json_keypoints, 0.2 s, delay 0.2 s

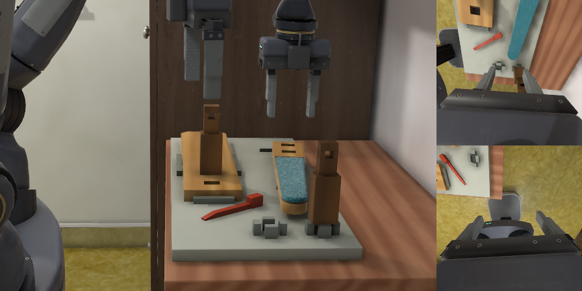R 366 -94 313, 0 0 -100, 0 -100 0, 110. L 568 108 218, 0 0 -100, 99 -13 0, 57. Camera 169 -962 483, 24 93 -28, 97 -24 2
{"right": {"points": [365.8, -93.6, 432.5, 365.5, -28.7, 312.5, 365.5, -158.7, 312.6]}, "left": {"points": [568.0, 107.5, 338.0, 606.0, 103.2, 217.9, 529.5, 113.0, 218.1]}}

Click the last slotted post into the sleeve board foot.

{"right": {"points": [365.5, -93.9, 432.6, 365.4, -28.9, 312.6, 365.1, -158.9, 312.6]}, "left": {"points": [601.8, 34.2, 327.3, 640.4, 30.3, 207.4, 563.8, 39.1, 207.2]}}
